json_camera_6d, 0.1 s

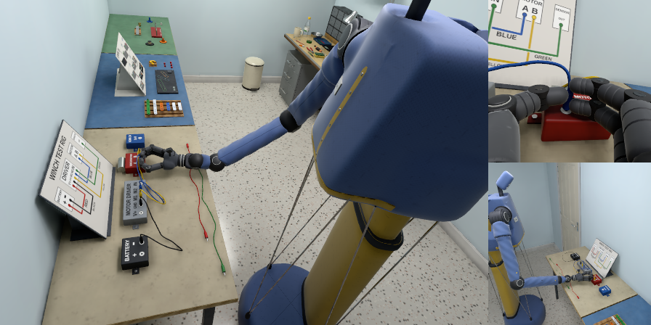R -488 -21 1404, -99 -6 -11, -3 -76 64, 0, tips 0 -13 160, 15 9 160, -15 10 161. Base. Camera 1017, 13 -76 -64
{"arm": {"position": [-0.488, -0.021, 1.404], "rotation": [0.126, -0.641, -0.757, -0.028, -0.765, 0.644], "gripper": 0.000, "thumb": [0.000, -0.013, 0.160], "index": [0.015, 0.009, 0.160], "middle": [-0.015, 0.010, 0.161]}, "base": [0.000, 0.000, 0.000]}

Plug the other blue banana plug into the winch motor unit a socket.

{"arm": {"position": [-0.488, -0.010, 1.414], "rotation": [0.118, -0.638, -0.761, -0.028, -0.769, 0.639], "gripper": 0.000, "thumb": [0.000, 0.004, 0.148], "index": [0.015, -0.005, 0.153], "middle": [-0.015, -0.004, 0.153]}, "base": [0.000, 0.000, 0.000]}
